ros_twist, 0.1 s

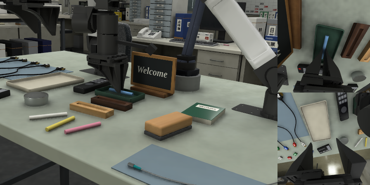R 311 -279 945, 0 1 -100, -4 100 1, 75. L 224 -65 804, -1 1 -100, 100 9 -1, 8. Camera 826 498 1026, -74 -61 -27, -64 76 4

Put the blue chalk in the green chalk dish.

right_twist: {linear: {x: 0.000, y: 0.000, z: 0.000}, angular: {x: 0.00, y: 0.00, z: 0.00}}
right_gripper: {position: 0.075}
left_twist: {linear: {x: 0.002, y: -0.002, z: -0.006}, angular: {x: 0.00, y: 0.00, z: 0.00}}
left_gripper: {position: 0.005}
